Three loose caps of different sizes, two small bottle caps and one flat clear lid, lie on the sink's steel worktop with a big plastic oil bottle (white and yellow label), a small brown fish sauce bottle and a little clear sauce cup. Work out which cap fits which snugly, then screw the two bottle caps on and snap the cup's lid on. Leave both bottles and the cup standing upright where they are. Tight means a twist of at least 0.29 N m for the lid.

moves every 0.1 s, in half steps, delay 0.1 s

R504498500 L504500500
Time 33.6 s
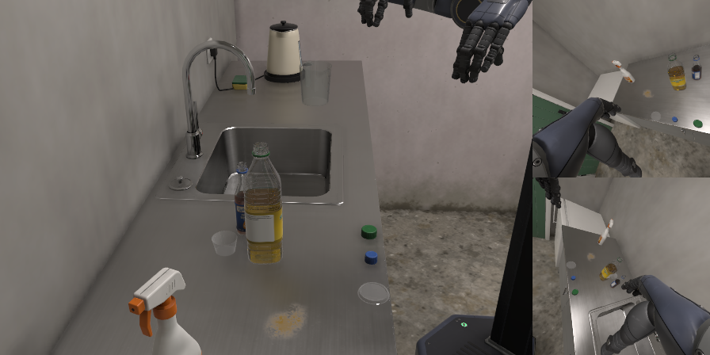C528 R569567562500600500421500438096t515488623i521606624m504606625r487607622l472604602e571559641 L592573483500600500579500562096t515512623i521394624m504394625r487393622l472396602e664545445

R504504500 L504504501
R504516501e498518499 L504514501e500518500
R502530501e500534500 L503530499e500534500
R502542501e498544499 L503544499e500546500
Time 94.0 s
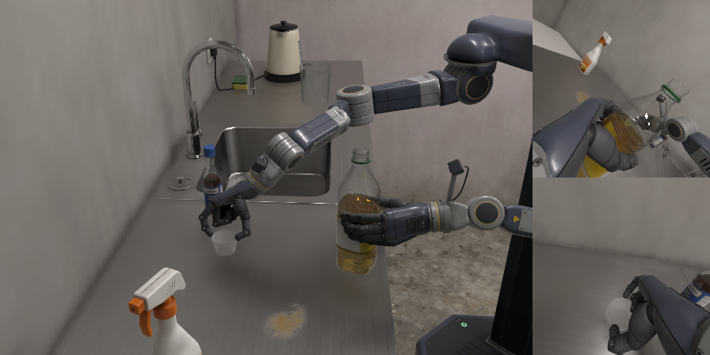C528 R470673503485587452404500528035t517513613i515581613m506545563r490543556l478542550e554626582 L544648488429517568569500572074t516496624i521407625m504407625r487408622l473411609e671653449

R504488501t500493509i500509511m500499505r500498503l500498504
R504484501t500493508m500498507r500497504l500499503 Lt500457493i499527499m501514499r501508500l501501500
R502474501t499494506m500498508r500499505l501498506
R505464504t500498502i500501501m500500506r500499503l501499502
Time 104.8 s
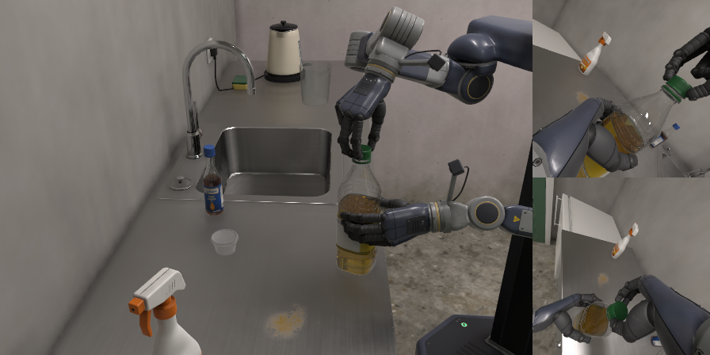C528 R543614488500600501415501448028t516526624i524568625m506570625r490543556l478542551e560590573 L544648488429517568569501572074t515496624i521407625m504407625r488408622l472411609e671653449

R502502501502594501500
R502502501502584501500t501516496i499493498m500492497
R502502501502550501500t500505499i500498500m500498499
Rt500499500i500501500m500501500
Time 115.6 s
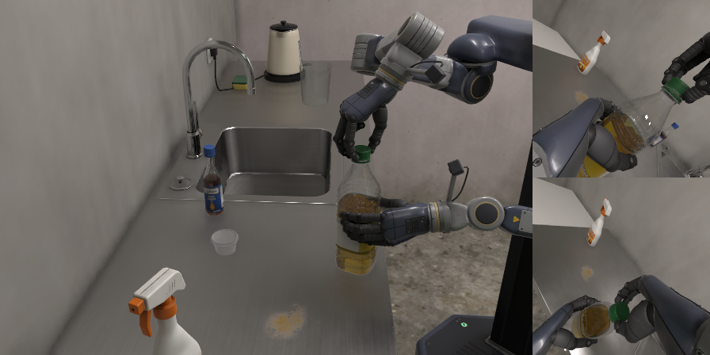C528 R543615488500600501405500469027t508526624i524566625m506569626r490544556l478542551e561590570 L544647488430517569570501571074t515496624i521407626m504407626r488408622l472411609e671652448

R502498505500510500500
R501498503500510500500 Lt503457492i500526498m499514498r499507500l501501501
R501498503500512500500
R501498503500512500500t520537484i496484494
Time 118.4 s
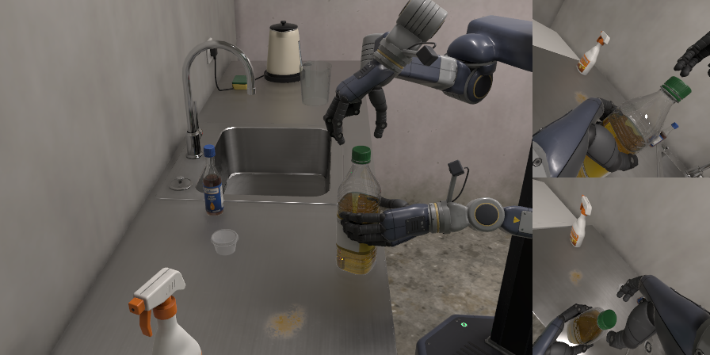C528 R540605488500600501401501485062t514506624i524583625m507584625r490541564l478539559e565589562 L543647488430517570571501571074t516496624i520408625m503408625r487408622l472411609e671652448

Rr500499501
Rr500499501
hold
R504498501
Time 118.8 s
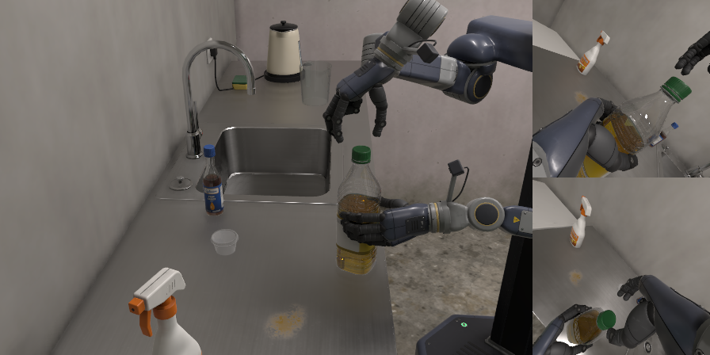C528 R540604488500600501401500485059t515509624i524584626m507584625r490540566l478539559e565589562 L543647488430517570571501571074t515496624i520408625m503408625r487408622l472411609e671652448

R503498503t500498500i500503500m500502500
R492498521499498502500t500495500i500505500m500505500
R476498545498496506500 Lt504457493l501500500
R461508569497494507500 L498478506
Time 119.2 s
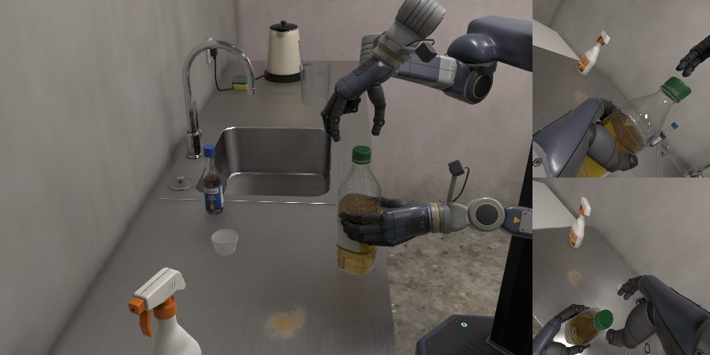C528 R539604490499600500401499484065t515507624i524587626m507587625r490540566l478539559e564589563 L544647488430517570571501571074t515496624i520408625m503408625r487408622l472411609e671652448

R452520586498492510500 L491458507500498500500
R446530595498492512500e464534606 L465456514500488500500
R445536599496492511500e472540611 L434476522500476500500
R445540599496492511500e482548613 L411490526500470500500e402548589
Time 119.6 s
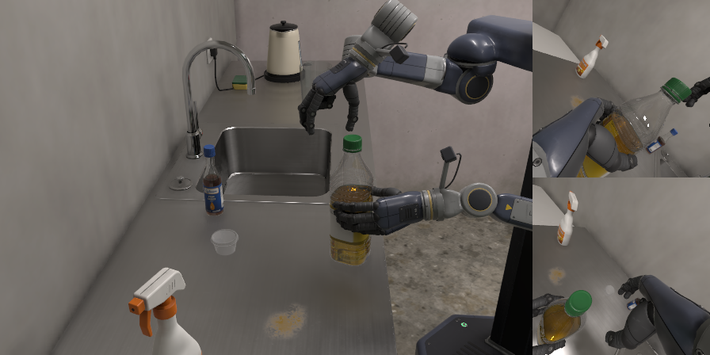C528 R528609509491600498403491478069t515505624i524589626m507589625r490540566l478539559e557595583 L538641489426517565566501575074t515496624i519408625m502408625r486408622l473411609e666651449

R445540599496492511500e493552609 L399496528500466500500e394526598
R446540597498492512500e502554606 L397496529500464500500e394502603
R448540596498492512500e513558601 L399496530500464500500e396480604
R452536591498492510500e521558591 L406494526502466501500e404458600
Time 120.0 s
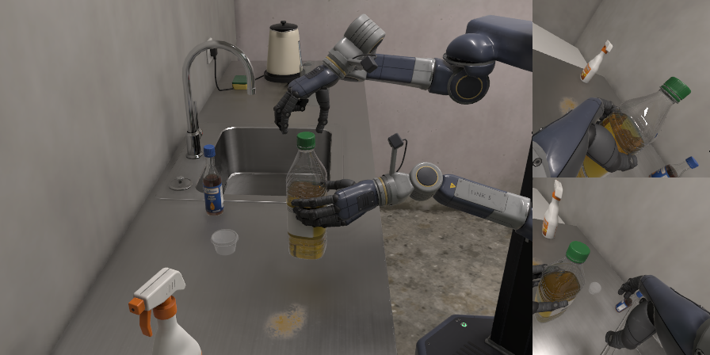C528 R514619530482598495406482473069t515505624i524589626m507589625r490540566l478539559e555606608 L514641495413518545546500589074t514496624i519408625m502408625r486408622l473411609e645657470

R456532582496492509500e526554578 L413492525501468503500e413440599
R464526566496494509500 L433498519499474502500
R475520548500496506500 L456508515500482500500
R488510525500498504500 L481518505500490500500
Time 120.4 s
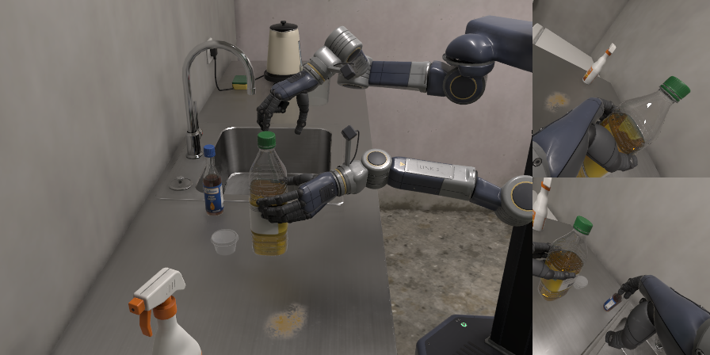C528 R505626547476597491409475468069t515505624i524589626m507589625r490540566l478539559e561617626 L496643499405518527527499596074t515496624i519408625m502408625r486408622l473411609e627647490

R499502508 L497524501t504457493m502513499r501507500l500501500
L505520498
R506496500500500500500
hold
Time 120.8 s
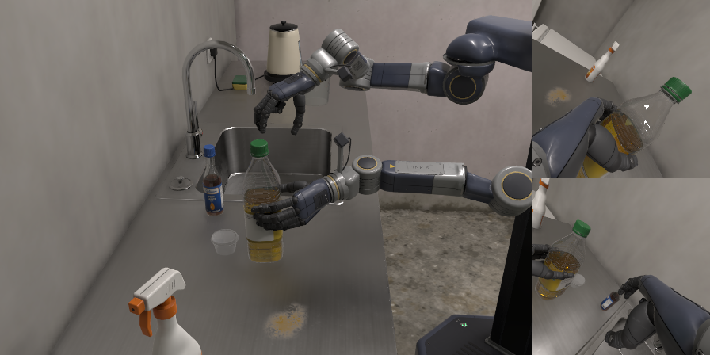C528 R503627549475596492409474468069t515505624i524589626m507589625r490540566l478539559e562620629 L494647500405517524525499597074t515497624i520408625m503408625r487409622l473412609e625644496

Ll499499500
L504496500
hold
Lt502457493l500501500
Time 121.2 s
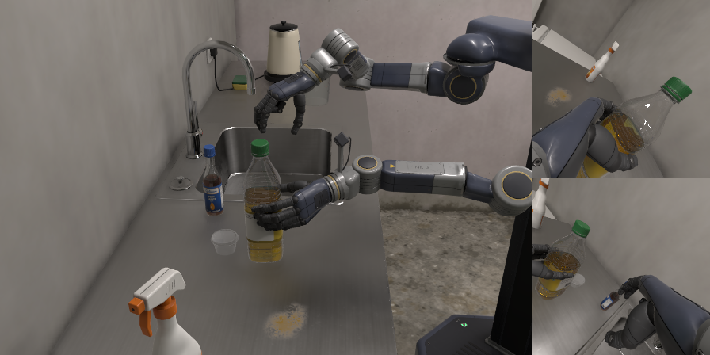C528 R503627549475597491409474468069t515505624i524589626m507589625r490540566l478539559e562620629 L494647500405518524524500597074t515497624i520408625m504408625r487408622l472411609e625644496

hold
hold
L503500499t501477499i500513500m500506500r500503500
Lt501500500i500500501m500501500r500501500
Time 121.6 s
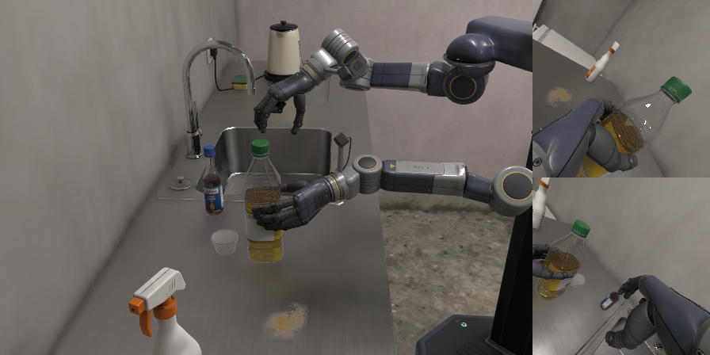C528 R503627549475597491409474468069t515505624i524589626m507589625r490540566l478539559e562620629 L494647500405518524524499597074t515497624i520408625m504408625r487408622l472411609e625644496

R503498499 L503502499t500501500i500498500m500499500r500498500
Lt500502500i500497500m500497500r500497500l500497499
Lt500502500i500496500m500496500r500496500l500495499
Lt500508500i500493500m500492500r500492500l500489496
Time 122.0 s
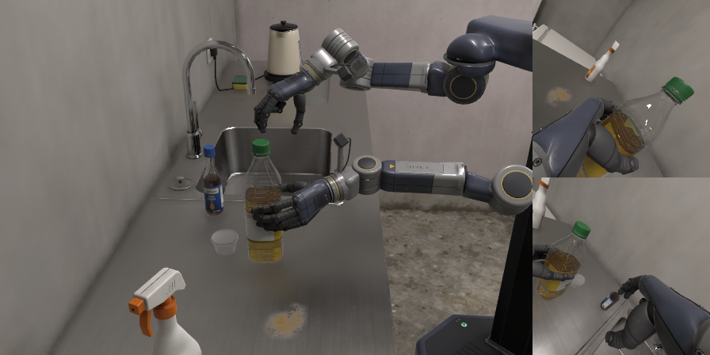C528 R503627549475596491409474468069t515505624i524589626m507589625r490540566l478539559e562620629 L494648500405517524524499597081t515501624i520405626m504405626r487406622l472410608e625644497

Lt500513498i500493499m500489499r500489500l500487494
Lt500514497i501493499m500491500r501490500
Lt500507498
Lt500501500
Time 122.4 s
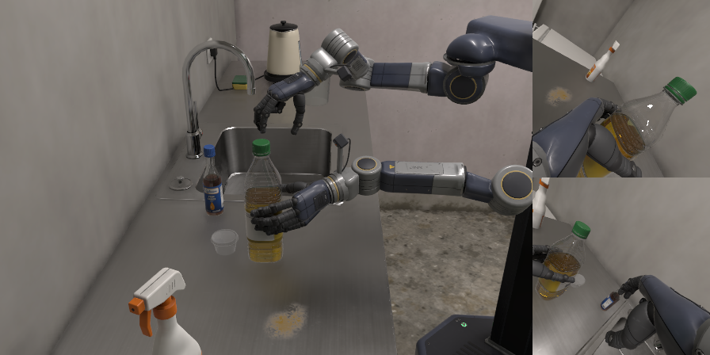C528 R503627549475597491409474468069t515505624i524589626m507589625r490540566l478539559e562620629 L494648499405518524524499597096t515515622i521396625m503394625r487394622l472396603e625644497

Lt500497501i500499500
hold
hold
hold
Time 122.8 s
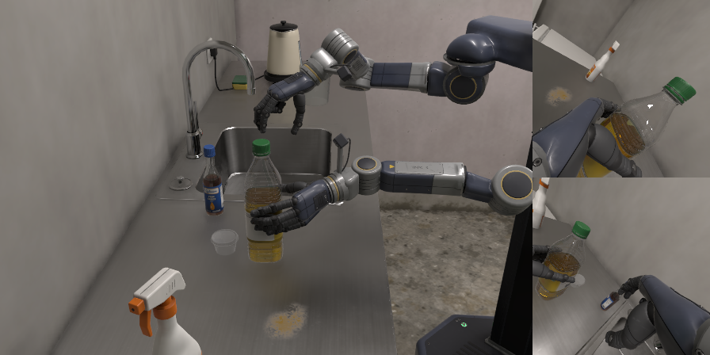C528 R503627549475597491409474468069t515505624i524589626m507589625r490540566l478539559e562620629 L494648500405518524524499597096t515512623i521394624m503393626r488393622l472396602e625644497

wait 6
L504496500
hold
hold
L504496500
L516494498
L537490493
L560488484
